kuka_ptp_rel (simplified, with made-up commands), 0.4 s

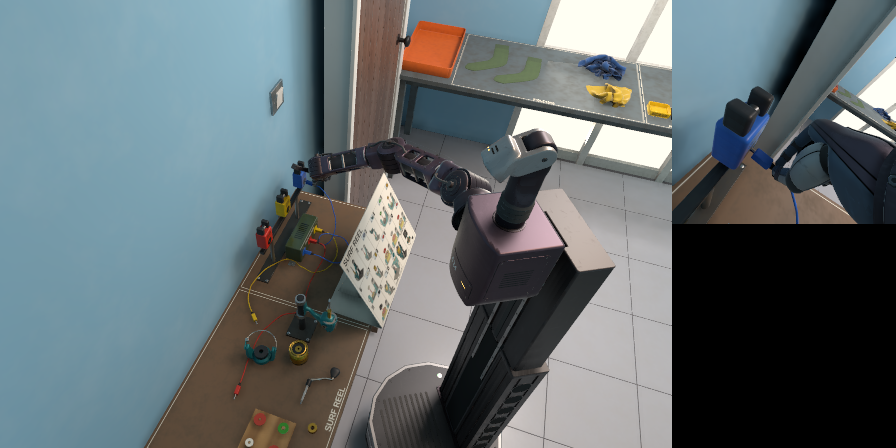R joints 34 68 -55 52 43 -66 121, 367 -660 171, 18 -10 -98, -49 -87 0, 0, tips 13 34 103, 14 45 104, 6 36 61, -8 34 54, -18 33 48. Torso joints 853. Base. Camera 534 603 1373, -13 -65 -74, -99 17 2

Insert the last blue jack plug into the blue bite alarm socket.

PTP_REL {A1 1.63, A2 -1.75, A3 0.10, A4 -3.37, A5 -0.57, A6 0.51, A7 -1.93}
SET_index({index_x 0.6, index_y -1.0, index_z -0.5})
SET_middle({middle_x 0.0, middle_y -0.1, middle_z -3.0})
SET_ring({ring_x -0.6, ring_y -0.1, ring_z -3.0})
SET_little({little_x -0.1, little_y 0.0, little_z -1.8})
